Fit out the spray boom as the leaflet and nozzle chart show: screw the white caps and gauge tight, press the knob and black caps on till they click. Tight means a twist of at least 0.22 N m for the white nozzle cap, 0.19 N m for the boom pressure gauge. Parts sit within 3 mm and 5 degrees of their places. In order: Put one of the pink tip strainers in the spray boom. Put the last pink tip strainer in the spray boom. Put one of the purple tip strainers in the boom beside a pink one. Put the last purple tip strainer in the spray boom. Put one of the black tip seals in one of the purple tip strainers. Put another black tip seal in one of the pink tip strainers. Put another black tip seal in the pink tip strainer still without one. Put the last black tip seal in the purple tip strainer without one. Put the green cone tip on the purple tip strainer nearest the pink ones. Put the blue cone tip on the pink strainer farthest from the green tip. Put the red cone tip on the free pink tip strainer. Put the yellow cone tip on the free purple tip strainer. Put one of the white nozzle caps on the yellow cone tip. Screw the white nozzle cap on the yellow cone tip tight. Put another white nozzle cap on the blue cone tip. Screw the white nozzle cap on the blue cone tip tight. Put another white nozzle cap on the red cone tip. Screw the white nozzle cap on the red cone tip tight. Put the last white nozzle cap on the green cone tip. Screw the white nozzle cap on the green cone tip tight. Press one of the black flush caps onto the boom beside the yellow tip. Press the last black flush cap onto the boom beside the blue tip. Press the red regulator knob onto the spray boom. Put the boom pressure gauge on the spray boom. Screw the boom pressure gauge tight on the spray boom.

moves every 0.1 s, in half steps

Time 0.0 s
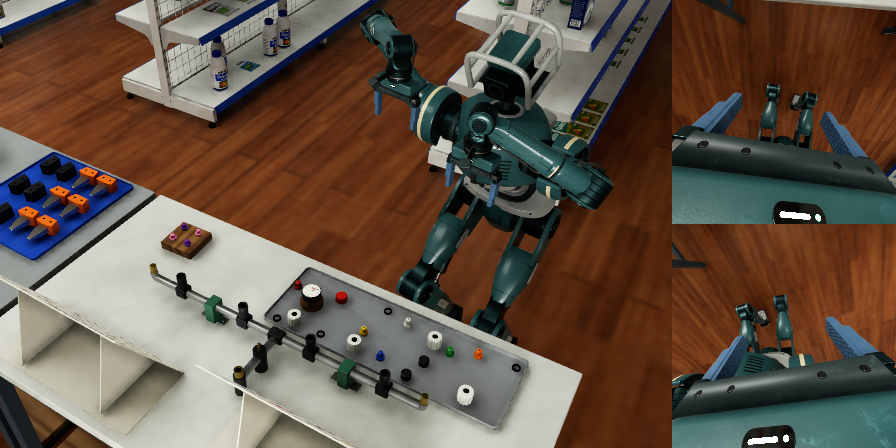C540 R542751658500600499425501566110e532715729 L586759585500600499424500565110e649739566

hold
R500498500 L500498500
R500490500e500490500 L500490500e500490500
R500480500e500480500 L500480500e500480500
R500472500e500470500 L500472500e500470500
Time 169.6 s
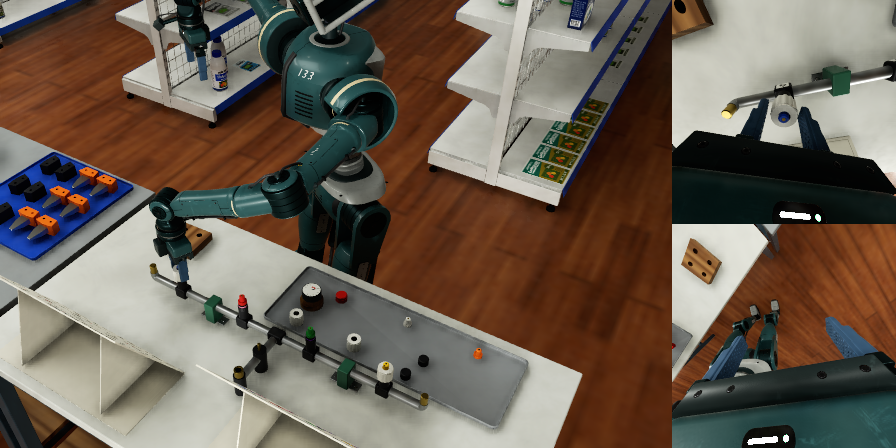C540 R403729686500600500457500590110e427680757 L407795549500600500556500417042e475718531

L500500500500392500500e501496498
L500500500500392500500
L500498500499398498500
L500498500499436498500
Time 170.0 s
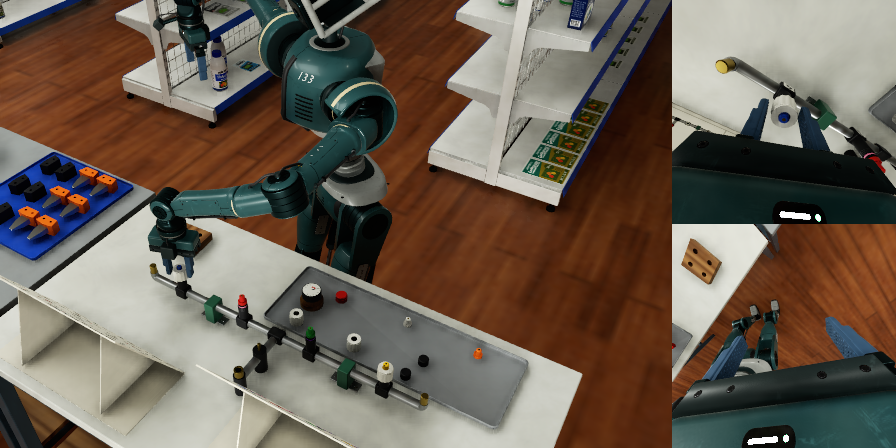C540 R403729686500600500457500590110e427681756 L407796549500600500598500482042e476718530

L500502500500476500500
hold
L500500500500500500479
hold
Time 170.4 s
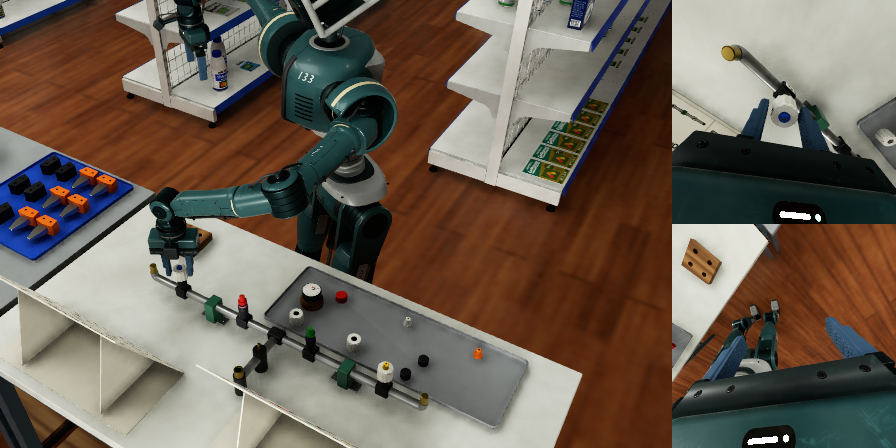C540 R403729686500600500457500590110e427681756 L407796549500600500600500501042e476718530

hold
hold
L500500500500508500500
L500500500500546500500
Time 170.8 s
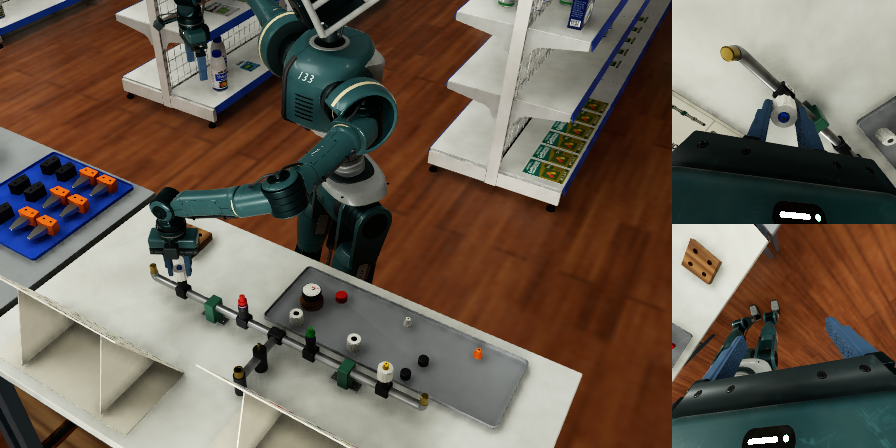C540 R403729686500600500457500590110e427681756 L407795549500600500600500499032e476718530

L500500500500584500500
L500500500501604502500
L500500500501608502500e500496500
L498500501501608502500
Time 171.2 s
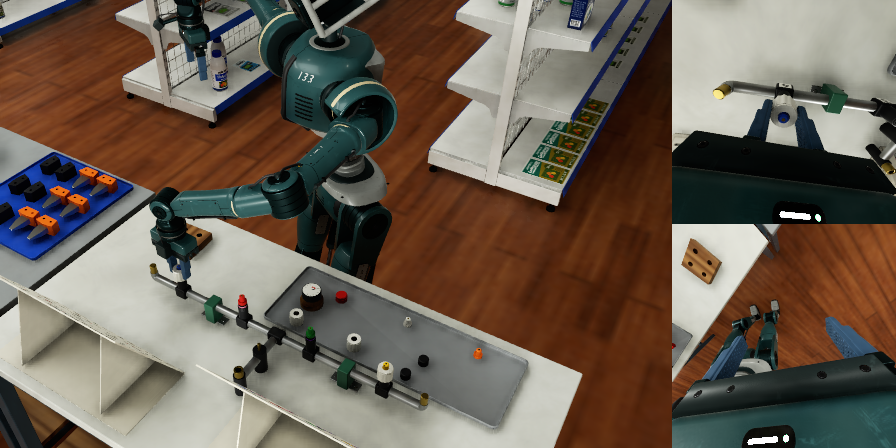C540 R403729686500600500457500590110e427681756 L407796549500600500576500435032e476718530

L498500501501608502500
L498500501501608502500
L498500501502608501500
L498500501502608501500
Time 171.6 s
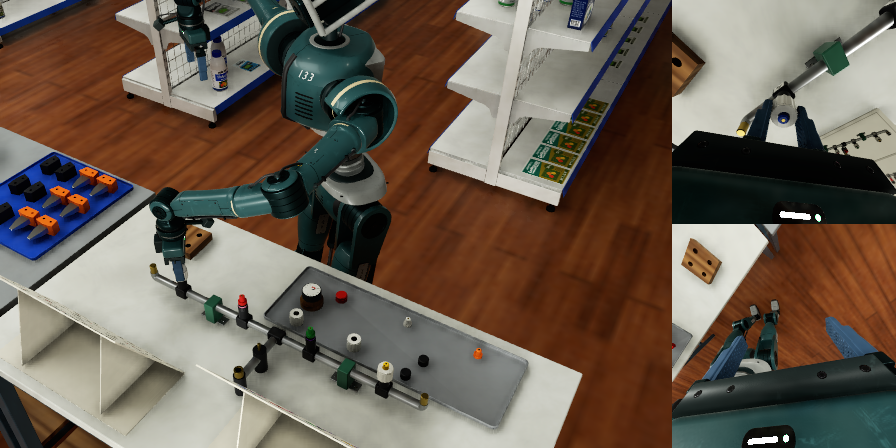C540 R403729686500600500457500590110e427681756 L407796549500600499506499400032e475718530

L498500501502608501500
L498500501502608501500
L498500501502608501500e498496501
L498500501502608501500
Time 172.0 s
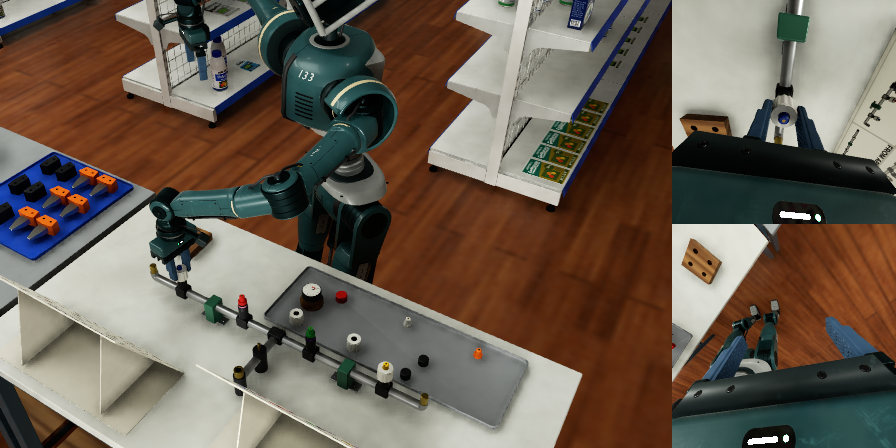C540 R403729686500600500457500590110e427680756 L407796549500600499433499426032e475718531

L498500501502608501500
L499500502502610501500
L499500502502608501500
L499500502502608499500
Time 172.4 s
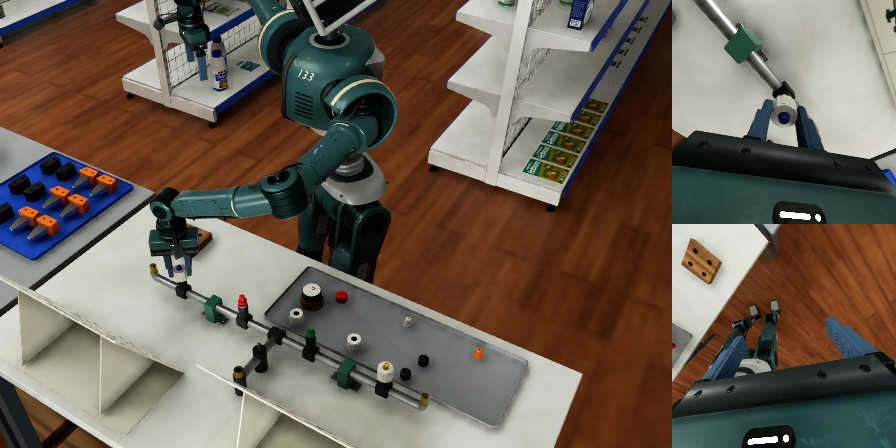C540 R403729686500600500457500590110e427680757 L407796549500600499400500497032e476718530

L501500502502608499500
L501500502502608499500
L501500502502608499500e498496501
L501500502502608499500
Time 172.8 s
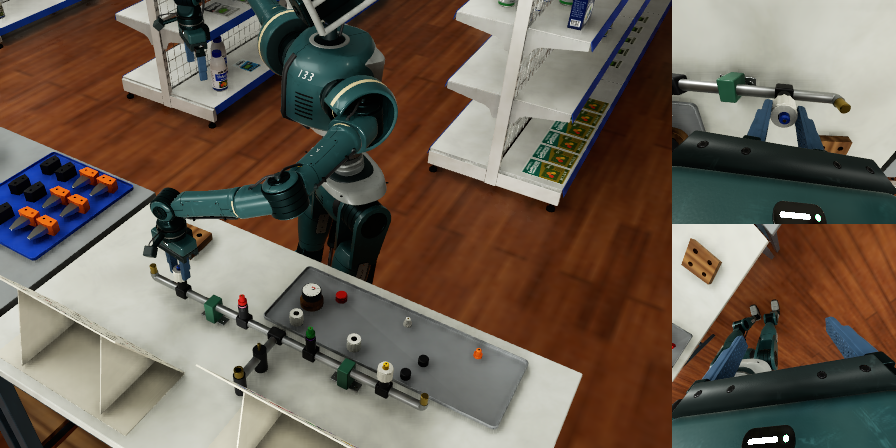C540 R403729686500600500457500590110e427680757 L407796549500600499428500569032e476718530

L501500502502610499500
L501500502502608499500
L501500502502600499500
L500500500502564499500
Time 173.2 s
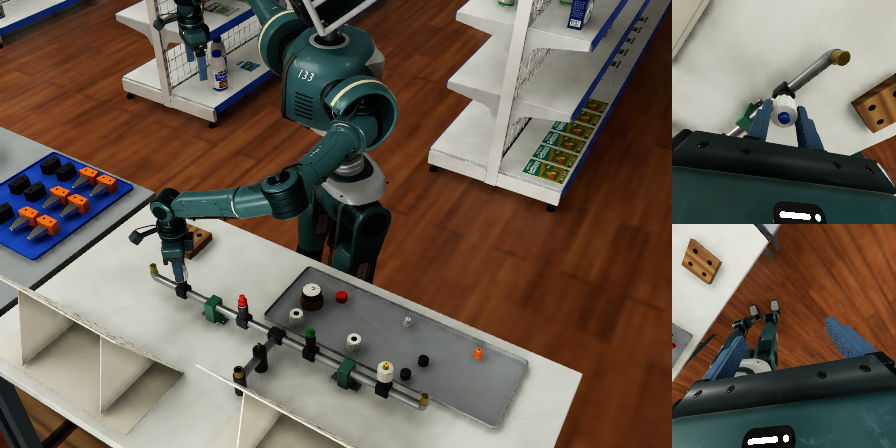C540 R403729686500600500457500590110e427680756 L407796549500600499498501600032e476719530

L500500500502524499514
L500500500502504499510
hold
hold
